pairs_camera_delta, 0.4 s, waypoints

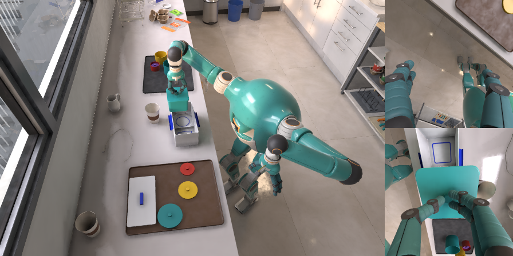R -84 -199 1425, 0 67 75, -99 11 -9, 6, tips 0 -16 144, 12 7 146, -12 6 146. L 300 214 1092, 0 66 75, -60 -60 53, 126, tips 0 75 145, 12 -74 147, -12 -74 147. Base. Camera 2025, 0 -66 -75

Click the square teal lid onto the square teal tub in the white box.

R: position x=+32 y=+50 z=-23 rotation rx=-0.3 ry=-0.7 rz=-1.1 grip=-6 thumb thumb_x=+0 thumb_y=+16 thumb_z=-7 index index_x=+0 index_y=-13 index_z=-6 middle middle_x=+0 middle_y=-12 middle_z=-5 | L: position x=+0 y=+0 z=+0 rotation rx=+0.0 ry=+0.0 rz=+0.1 | base forward=+0 left=+0 turn_left=+0.0
